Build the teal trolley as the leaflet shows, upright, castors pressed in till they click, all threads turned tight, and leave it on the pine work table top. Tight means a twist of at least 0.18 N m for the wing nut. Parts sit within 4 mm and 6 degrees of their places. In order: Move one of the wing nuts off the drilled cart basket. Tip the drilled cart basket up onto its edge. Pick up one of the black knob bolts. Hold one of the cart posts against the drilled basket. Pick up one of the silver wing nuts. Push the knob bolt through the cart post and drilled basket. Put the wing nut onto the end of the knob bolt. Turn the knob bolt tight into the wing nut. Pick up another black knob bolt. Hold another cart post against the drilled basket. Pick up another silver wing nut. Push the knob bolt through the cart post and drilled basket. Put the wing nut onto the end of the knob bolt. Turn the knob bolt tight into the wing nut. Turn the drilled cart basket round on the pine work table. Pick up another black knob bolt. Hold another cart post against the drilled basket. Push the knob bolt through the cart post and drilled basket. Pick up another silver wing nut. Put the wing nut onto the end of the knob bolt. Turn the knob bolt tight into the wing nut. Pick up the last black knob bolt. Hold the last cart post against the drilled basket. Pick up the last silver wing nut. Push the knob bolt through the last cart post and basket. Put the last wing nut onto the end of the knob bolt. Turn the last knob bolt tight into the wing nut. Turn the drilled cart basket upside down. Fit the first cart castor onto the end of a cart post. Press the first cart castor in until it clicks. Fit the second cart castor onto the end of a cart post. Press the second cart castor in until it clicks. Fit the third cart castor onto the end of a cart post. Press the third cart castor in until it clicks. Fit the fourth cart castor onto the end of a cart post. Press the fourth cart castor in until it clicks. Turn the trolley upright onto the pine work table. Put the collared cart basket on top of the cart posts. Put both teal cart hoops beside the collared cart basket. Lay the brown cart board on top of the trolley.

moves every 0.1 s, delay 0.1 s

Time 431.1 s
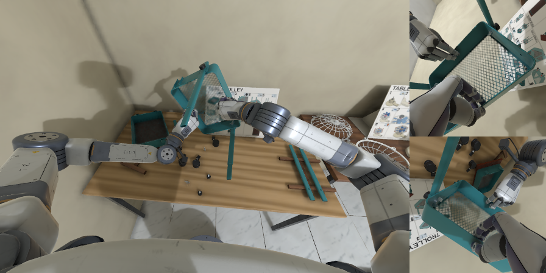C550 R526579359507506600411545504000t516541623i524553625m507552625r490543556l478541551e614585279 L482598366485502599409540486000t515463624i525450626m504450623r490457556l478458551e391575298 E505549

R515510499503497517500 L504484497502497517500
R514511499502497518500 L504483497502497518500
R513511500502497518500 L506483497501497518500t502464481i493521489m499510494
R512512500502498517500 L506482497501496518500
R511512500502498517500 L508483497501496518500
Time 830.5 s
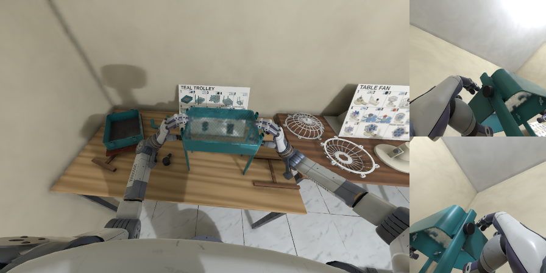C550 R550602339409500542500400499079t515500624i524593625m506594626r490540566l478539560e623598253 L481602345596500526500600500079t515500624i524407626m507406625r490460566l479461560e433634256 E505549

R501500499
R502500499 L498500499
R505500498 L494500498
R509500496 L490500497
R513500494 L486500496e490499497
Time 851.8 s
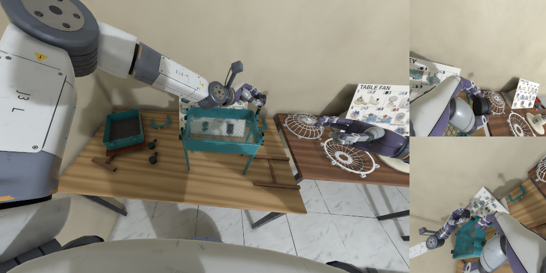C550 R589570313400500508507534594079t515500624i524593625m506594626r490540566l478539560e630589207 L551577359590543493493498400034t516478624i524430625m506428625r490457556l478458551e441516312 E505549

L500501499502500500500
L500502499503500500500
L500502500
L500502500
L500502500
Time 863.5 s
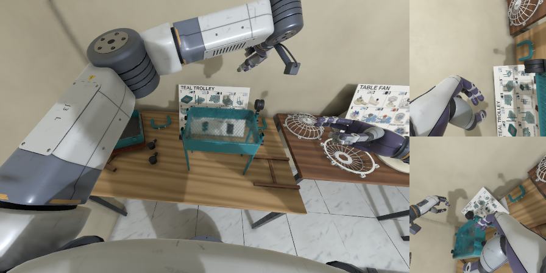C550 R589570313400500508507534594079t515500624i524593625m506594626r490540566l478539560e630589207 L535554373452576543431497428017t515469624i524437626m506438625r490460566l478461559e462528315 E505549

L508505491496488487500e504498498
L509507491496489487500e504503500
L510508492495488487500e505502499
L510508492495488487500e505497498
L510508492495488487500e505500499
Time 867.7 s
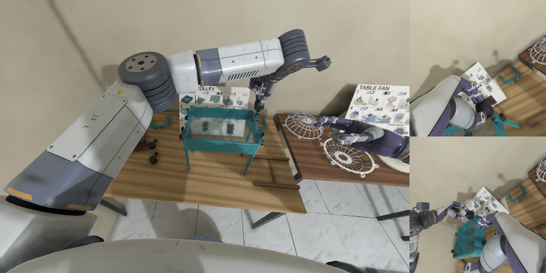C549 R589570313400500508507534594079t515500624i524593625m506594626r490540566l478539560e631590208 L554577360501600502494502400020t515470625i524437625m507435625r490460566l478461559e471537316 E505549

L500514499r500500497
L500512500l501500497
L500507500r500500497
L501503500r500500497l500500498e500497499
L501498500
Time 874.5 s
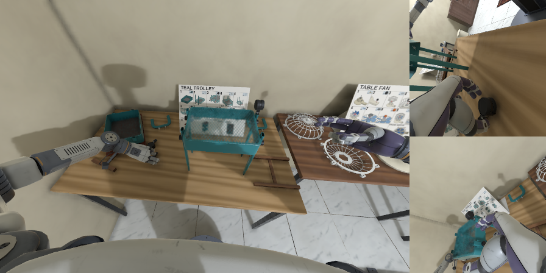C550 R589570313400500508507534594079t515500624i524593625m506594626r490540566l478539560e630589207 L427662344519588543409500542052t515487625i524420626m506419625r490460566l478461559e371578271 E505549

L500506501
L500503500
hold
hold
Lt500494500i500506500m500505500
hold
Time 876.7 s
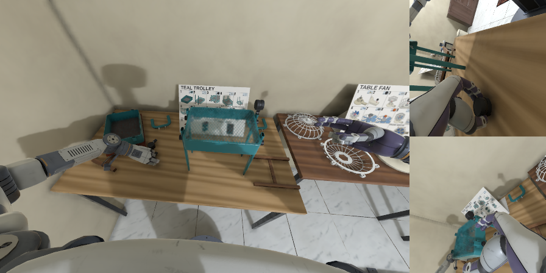C550 R589570313400500508507534594079t515500624i524593625m506594626r490540566l478539560e630589207 L427664344519588543409500541035t514479624i524430626m506428625r491460559l479461553e372579272 E505549

L500489500r499499499l500499499
L500485500
L500483500
L500484500r500499499l500499499
L500487500
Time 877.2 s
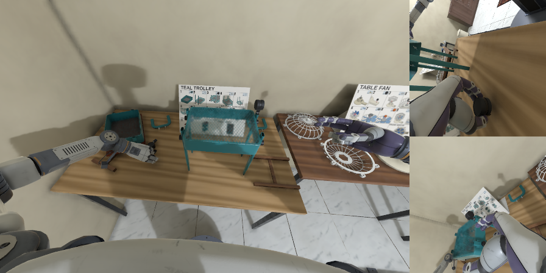C550 R589570313400500508507534594079t515500624i524593625m506594626r490540566l478539560e630589207 L427657344519588543409500541035t514479624i524430626m506428625r490458557l478459552e370575270 E505549

L499492500
L500496500
hold
hold
hold
L501494500499499499500t504466488i498518494m499515494r500499500
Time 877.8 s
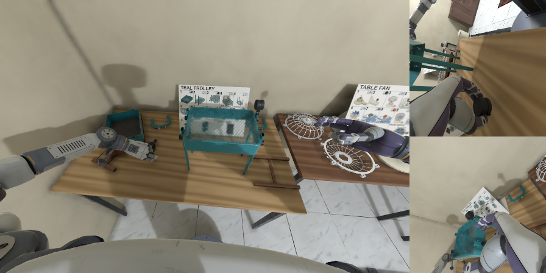C550 R589570313400500508507534594079t515500624i524593625m506594626r490540566l478539560e630589207 L427654344519588543409500541035t514479624i524430626m506428625r490458556l478458551e369574269 E505549

L503486499498498499500t505463487i498520494m499517494
L506473498497496499500t505462486i497521493m499518493
L508462496495494499500
L510454495494493499500
L513450495493492498500i497521493
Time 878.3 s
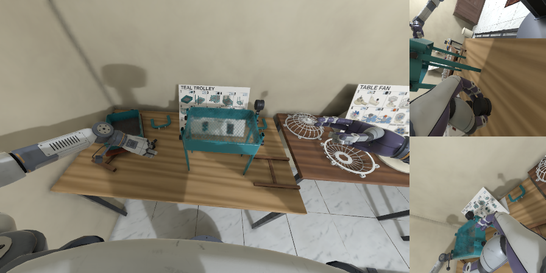C550 R589570313400500508507534594079t515500624i524593625m506594626r490540566l478539560e630589207 L429643343518590540407503536034t514478624i524430626m505429625r490457556l478458551e367570267 E505549

L515447496493490498500e495480496
L517448496493489499500
L520450497493488499500
L523452497492486499500
L525457499492485499500
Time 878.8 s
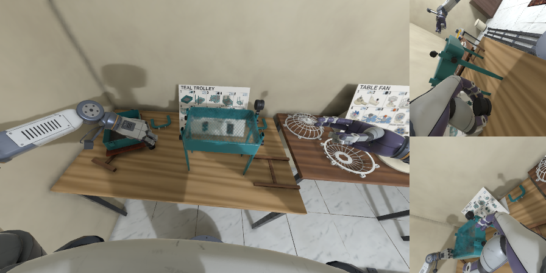C550 R589570313400500508507534594079t515500624i524593625m506594626r490540566l478539560e630589207 L438615340513594531402509517034t514478624i525431626m505429625r490457556l478458551e365561265 E505549

L527462500492484499500
L529468501493484499500
L530473502494484500500
L530478503494484500500
L529481504494484499500
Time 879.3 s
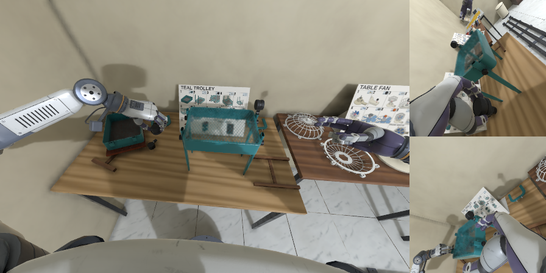C550 R589570313400500508507534594079t515500624i524593625m506594626r490540566l478539560e630589207 L454595340506598520402509483034t514478624i525431626m505429625r490457556l478458551e369558275 E505549

L529482504495484498500e511491521
Re501497499 L528482504496484498500
L528481504496485497500
L528481504496486496500
L527479504495485494500
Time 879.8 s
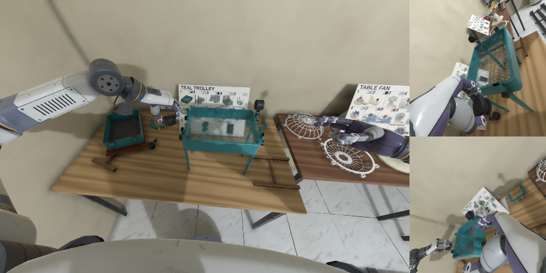C550 R589570313400500508507534594079t515500624i524593625m506594626r490540566l478539560e630589207 L469585342505599513411510455034t514478624i525431626m505429625r490457556l478458551e376553287 E505549

L527476504495485493500
L526474503496486493500
L526473501496487492500
L526472500495487490500
L526470500495488489500
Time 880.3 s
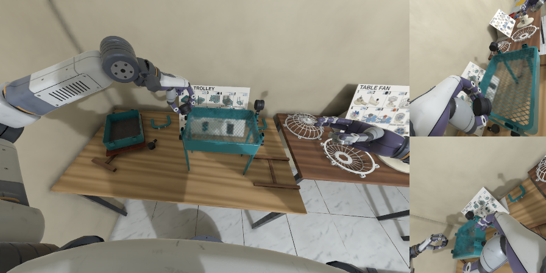C550 R589570313400500508507534594079t515500624i524593625m506594626r490540566l478539560e630589207 L483573344514599507426515434034t514478624i525431626m505429625r490457556l478458551e383549295 E505549

L526471499494489489500
L525472498494489488500
L524476497494490487500
L525478496494490487500
L525481495494491487500
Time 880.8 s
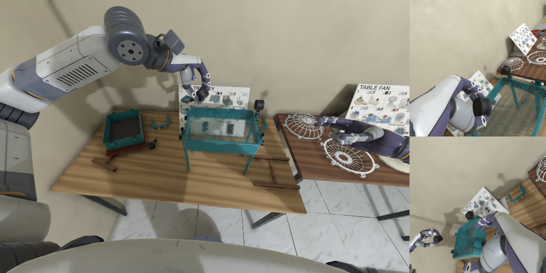C550 R589570313400500508507534594079t515500624i524593625m506594626r490540566l478539560e630589207 L497557343535594501446521418034t514478624i525431626m505429625r490457556l478458551e391545302 E505549

L526485494494492487500e514496509
L527490494493492486500i496522493e514499509
L528494493493492486500e515503510
L529500492493492486500e518506511
L531504492492492486500
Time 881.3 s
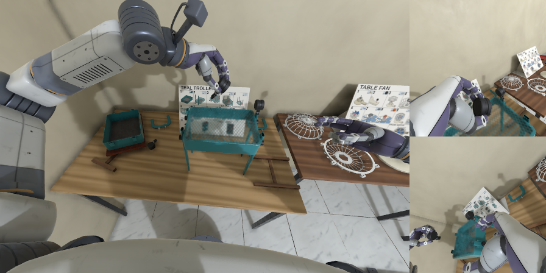C550 R589570313400500508507534594079t515500624i524593625m506594626r490540566l478539560e631589207 L513550340557582498465521409034t514478624i524431626m505429625r490457556l478458551e399544307 E505549

L532508491492493487500
L533513491492493487500
L535518490491493487500
L536521490491494487500
L535524490491494487500e531530509
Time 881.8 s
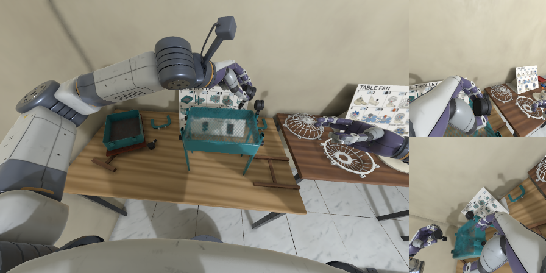C550 R589570313400500508507534594079t515500624i524593625m506594626r490540566l478539560e631589207 L531555334576565495483513402034t514478624i524431626m505429625r490457556l478458551e411553314 E505549

L533525491492494488500e530531506
L527526492493495491500
L520525494495496493500
L511522496497498496500
L503518499
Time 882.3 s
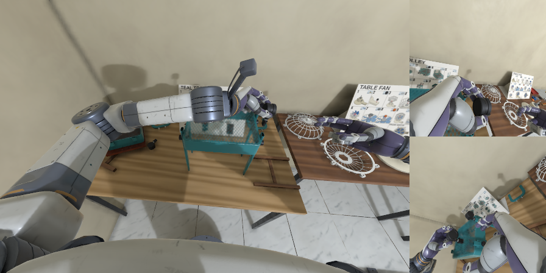C550 R589570313400500508507534594079t515500624i524593625m506594626r490540566l478539560e630589207 L548569330588548495494501400034t514478624i524431626m505429625r490457556l478458551e426572316 E505549

L500513500
L500508500
L500504500
hold
hold
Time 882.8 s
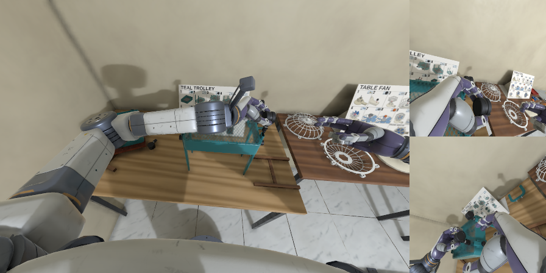C550 R589570313400500508507534594079t515500624i524593625m506594626r490540566l478539560e631589207 L549573330588547495494501400034t514478624i524431626m505429625r490457556l478458551e426576315 E505549

hold
L500501500
L500502500499500499500
L501504500499501498500e497502499
L500505501500502497500
L500505501500502497500
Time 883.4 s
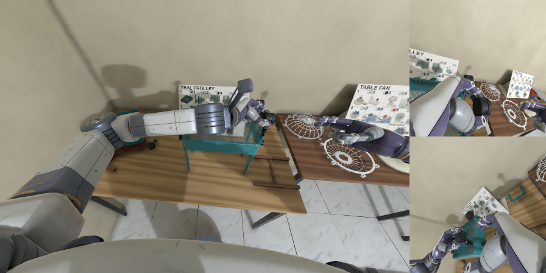C550 R589570313400500508507534594079t515500624i524593625m506594626r490540566l478539560e630589207 L549575330589545494493500400034t514478624i524431626m505429625r490457556l478458551e425577315 E505549

L500505501499502498500
L500504501499501498500
L501503501
L500501501500501499500
L500500500
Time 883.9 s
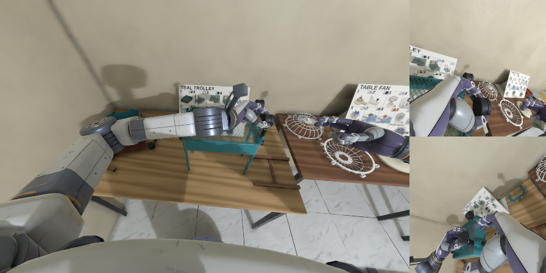C550 R589570313400500508507534594079t515500624i524593625m506594626r490540566l478539560e631589207 L549577330590542492491500400034t514478624i524431626m505429625r490457556l478458551e424579314 E505549

L500500500500500500500
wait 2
L500500500
L500501500
L500502500t504462486m501517494
L500502500500499501500
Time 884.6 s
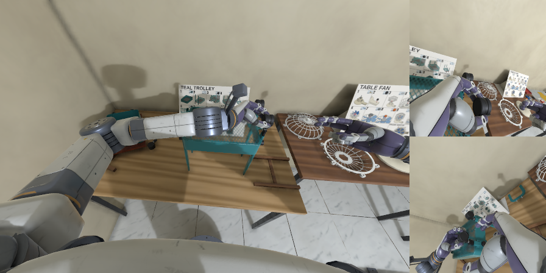C550 R589570313400500508507534594079t515500624i524593625m506594626r490540566l478539560e631589207 L549577330590542491490500400034t514478624i524431626m505429625r490457556l478458551e424579313 E505549

L500503500
L500503500
L500503500
hold
hold
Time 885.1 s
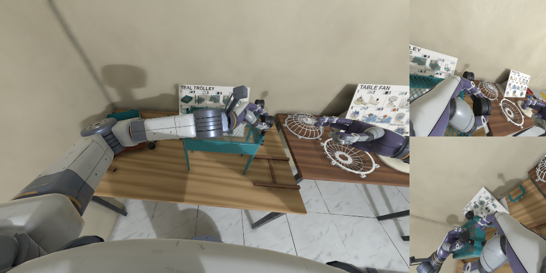C550 R589570313400500508507534594079t515500624i524593625m506594626r490540566l478539560e631589207 L549578330590543492491499400034t514478624i524431626m507429625r490457556l478458551e424580313 E505549

L500501501
hold
hold
L500501500
L500502500
L500504500
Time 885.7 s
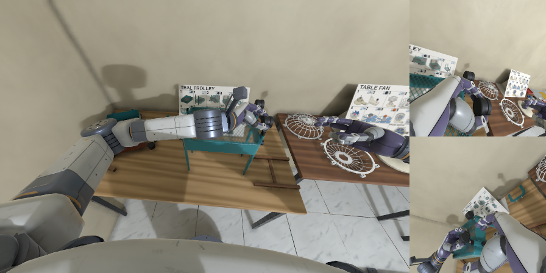C550 R589570313400500508507534594079t515500624i524593625m506594626r490540566l478539560e631589207 L549579330590543492491499400034t514478624i524431626m507429625r490457556l478458551e424581313 E505549

L500505500
L500505501
L500505501
L500505500
hold
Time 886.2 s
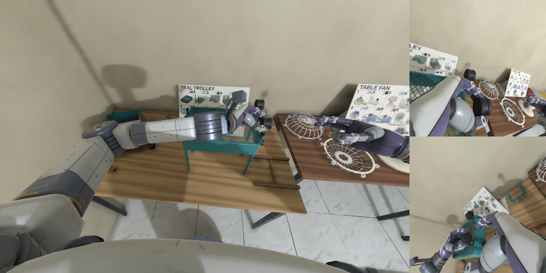C550 R589570313400500508507534594079t515500624i524593625m506594626r490540566l478539560e631589207 L549581330590543492491499400034t514478624i524431626m507429625r490457556l478458551e424582313 E505549

hold
hold
Lt503480495i498512497m500509497
Lt500501500i500501500m500501500
Lt500502500i500498500m500498500
Lt500503500i500496500m500496500
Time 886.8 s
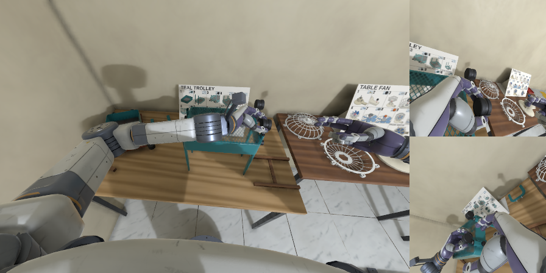C550 R589570313400500508507534594079t515500624i524593625m506594626r490540566l478539560e631589207 L549582330590543492491499400036t514480625i524430626m507428625r490457556l478458551e424583312 E505549

Lt501508500i500489500m500489500r500501502l500501501
Lm500490500r500500504l501503503
L500501500t501503500i500495500m500496500r500501504l500501504
Lm500502500r500502506l500501503
Lt500498500r500502505l500499504
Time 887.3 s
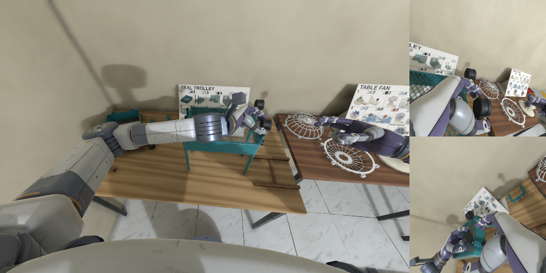C550 R589570313400500508507534594079t515500624i524593625m506594626r490540566l478539560e631589207 L549582330590543492491499400054t515488625i524420626m507418625r490458560l478460554e424583312 E505549

Lr500501504l501501504
L499498500t500499500i500501499l501501504
L498496500r500500502
L497492500
L497488500e497490503
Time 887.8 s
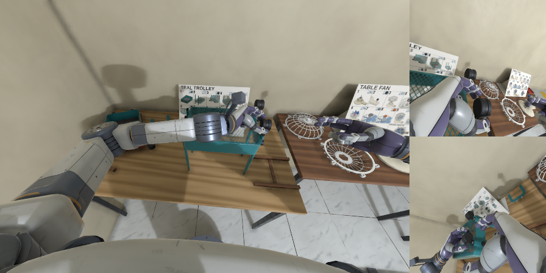C550 R589570313400500508507534594079t515500624i524593625m506594626r490540566l478539560e631589207 L549581330590543492491499400051t515486625i524421625m507421625r490460565l479461559e423583312 E505549

L497484500e497487504
L498481500e499486505
L499483500e500488504
L500487500e500491503
L500492500e500494502
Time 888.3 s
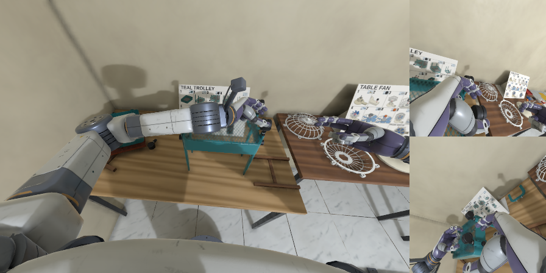C550 R589570313400500508507534594079t515500624i524593625m506594626r490540566l478539560e631589207 L547573330590543492491499400050t515486625i524421625m507421625r490460566l479461560e423576314 E505549

hold
hold
hold
L501500500501500502500t500488500i500512500m500512500
L501499500501500505500
L502498500501500509500t500488500i500512500m500513500
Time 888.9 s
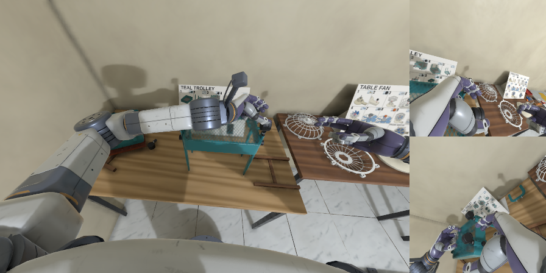C550 R589570313400500508507534594079t515500624i524593625m506594626r490540566l478539560e631589207 L548571330589544492491500400045t515484625i524424625m507423626r490460566l479461560e423574315 E505549

L502497499501499513500t500496500i500504500m500506500
L503496500501499516500t500496500i500504500m500504500
L504495500501500518500t500497499i500501500m499502499e519464508
L504495499502500519500t501488497i499505499m499506498r500500498l500499499e519463507
L504496499502500518500t501496499i500501500m500502499r500500499l500499500e522466505
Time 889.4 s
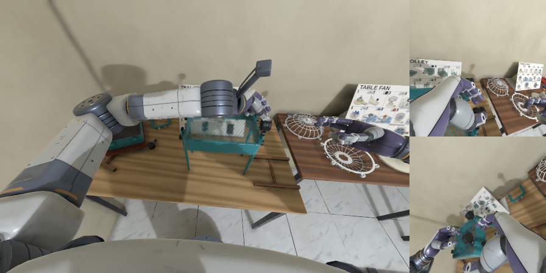C550 R589570313400500508507534594079t515500624i524593625m506594626r490540566l478539560e630589207 L548570330574567494492500400020t515471624i524436625m506437625r490460566l479461560e432557319 E505549

L504496499502500518500t501491498i499505499m500505499r500500498l500500498e524468502
Re500499500 L504496500502500518500t500501500i500500501m500500501r500500501l500501500e524470500
L504497500502500519500t500495498i500503499m500502499r500500499l500500499e526471499
L504496499502500518500t499506502i501498501m500496501r500500501l500500501
L504498499502500518500
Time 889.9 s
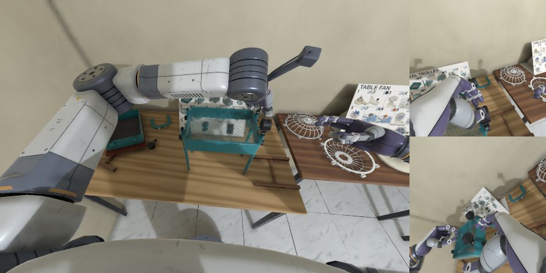C550 R589569313400500508507534594079t515500624i524593625m506594626r490540566l478539560e631588207 L549569330550587497492501400009t516464622i523439625m506441624r490460565l479461558e443543320 E505549

L505496500502500518500
L505497499501500518500i500499500
L505498499501500518500e527473490
L504499499501499517500e525468487
L503500499501499515500e524471486
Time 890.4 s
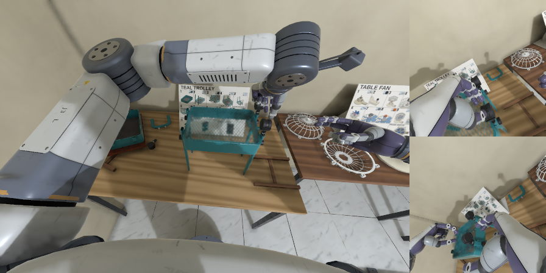C550 R589570313400500508507534594079t515500624i524593625m506594626r490540566l478539560e631589207 L551568330518598499492500400017t515469624i524438625m506437625r490460566l478461559e457531316 E505549

L503504499501500511500e517481489
L502507500501500507500e511489493
L501507501e505496497
L500505501
hold
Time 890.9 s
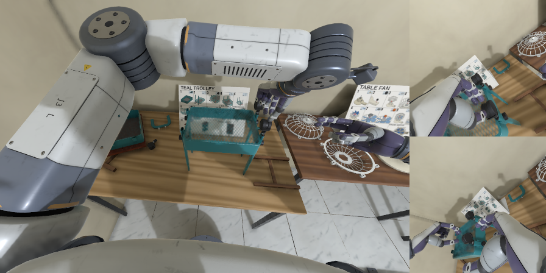C550 R589570313400500508507534594079t515500624i524593625m506594626r490540566l478539560e630589207 L551571329500600500492500400017t515469624i524437625m506437625r490460566l478461559e466521312 E505549

hold
hold
L500502500
L500504500500501500500
L501506500500502500500
L501507500500503500500
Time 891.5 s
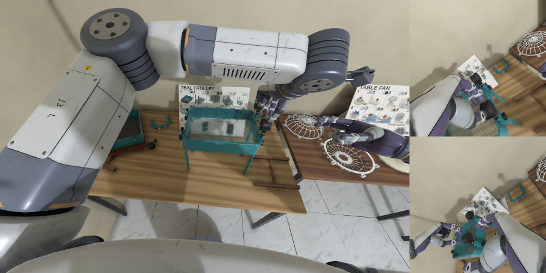C550 R589570313400500508507534594079t515500624i524593625m506594626r490540566l478539560e631589207 L551572330500600500491500400017t515469624i524437625m506437625r490460566l478461559e466523312 E505549

L501507500
L501507500500502500500
L501506500
L500506500
L500506500
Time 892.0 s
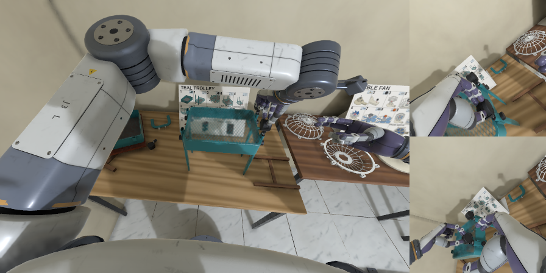C550 R589570313400500508507534594079t515500624i524593625m506594626r490540566l478539560e631589207 L552576330500600500488500401017t515469624i524437625m506437625r490460566l478461559e465524313 E505549

L500507500
L500509500
L500511500
L500513500m500502500
L500515500m500503500
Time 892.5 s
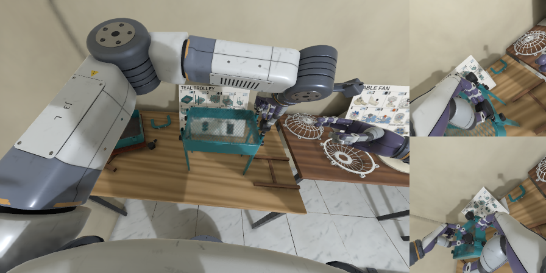C550 R589570313400500508507534594079t515500624i524593625m506594626r490540566l478539560e631589207 L552577330501600501488501401019t514470624i524437625m506435625r490460566l478461559e465525314 E505549

L500516500t501499500m500504500
L500516500m500503499
Lt501494499i499503500m500504499r500500499
Lt501492498i499503499m500505498r500500497l501499498
hold
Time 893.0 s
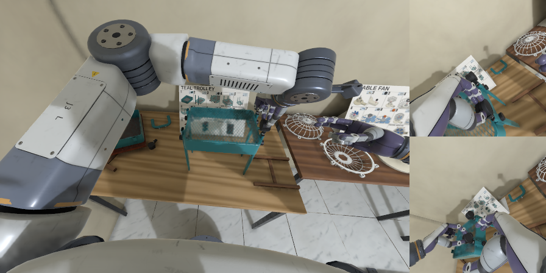C549 R589570313400500508507534594079t515500624i524593625m506594626r490540566l478539560e631589207 L552577330501600502488502401020t514470624i524437625m506434626r490460565l478461559e466526314 E505549

Lr500500497l501500497
Lr500499498l500500498
hold
L500515501
hold
L500513501
L499511500
L499507500
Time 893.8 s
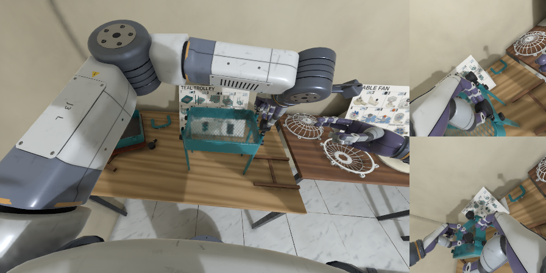C549 R589570313400500508507534594079t515500624i524593625m506594626r490540566l478539560e631589207 L552577330501600501488501401020t514470624i524436625m506434626r490459561l479460556e465526314 E505549

L500502501
L500497501
L500493500
L500490500m500503499
L500489500
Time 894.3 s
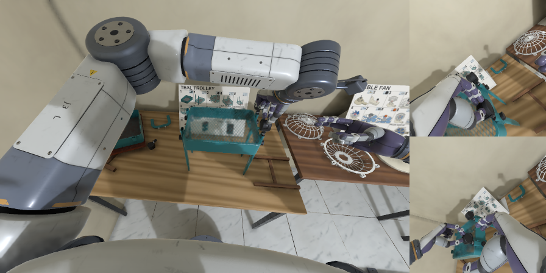C550 R589570313400500508507534594079t515500624i524593625m506594626r490540566l478539560e631589207 L552574330500600500488500401010t515464622i523440624m506439624r490459561l479460556e465524313 E505549

L500492500t500497500i500502500m500501500e500492497
L500496500t499506502i501498501m500498501r500501505l500501504
L500498500i501497501
Lr500501503l500501502
Lr499500501l500500501
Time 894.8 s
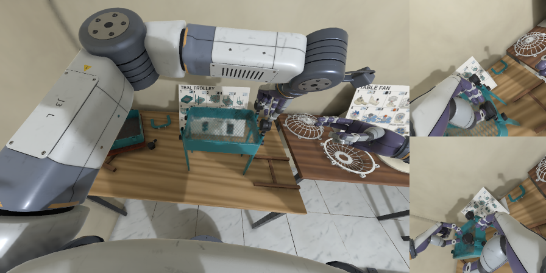C550 R589570313400500508507534594079t515500624i524593625m506594626r490540566l478539560e631589207 L552572330500600500488500401015t515468624i524438625m506437625r491460566l479461559e465522312 E505549

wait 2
R500500500 L500500501t501501500i500499500m500499500
L500498505502499498500t501513500i500487500m500487500
L501496510504499496500t500518500i500483500m500483500
L501493519507498494500t500515500
L501490527510497491500
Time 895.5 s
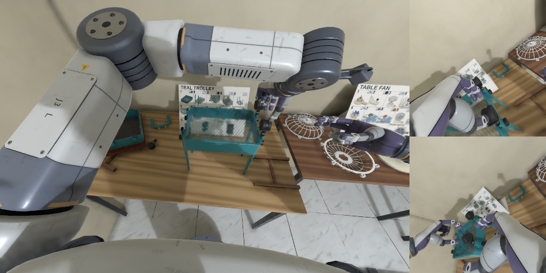C550 R589570313400500508507534594079t515500624i524593625m506594626r490540566l478539560e631589207 L552570334505600506490507401048t515484624i524422625m507422625r490460566l478461560e463522312 E505549

L500488532512497489500
L500488535514498489500
L499488536515498488500e486511507
L498489535515498488500e486515508
L497491535515499488500
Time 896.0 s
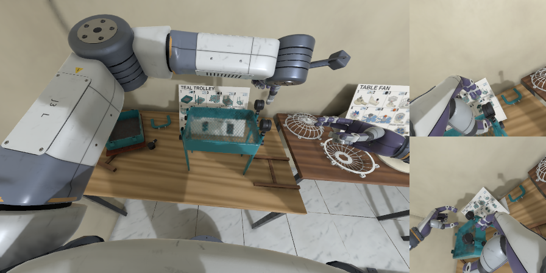C550 R589570313400500508507534594079t515500624i524593625m506594626r490540566l478539560e631589207 L553564352523593529498530405052t515487624i524420625m506420625r490460566l478461560e458524314 E505549

L496492534515501489500
L495494532515503489500
L493497531514503489500
L492501529513505489500e480517505
L491504528513507489500e478520505
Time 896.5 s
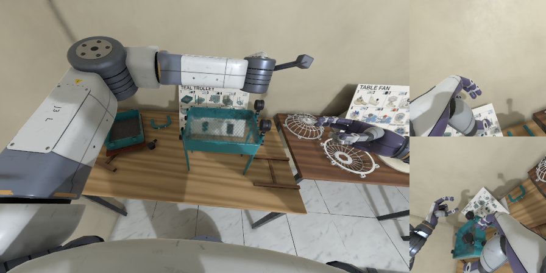C550 R589570313400500508507534594079t515500624i524593625m506594626r490540566l478539560e631589207 L550560372544573552503556417052t515487624i524420625m506420625r490460566l478461560e447533318 E505549

L489508525512509490500e476526505
L486513523511511491500e473530504
L484517521510513493500e469530501
L482520518509515494500e469533499
L480523515507517497500
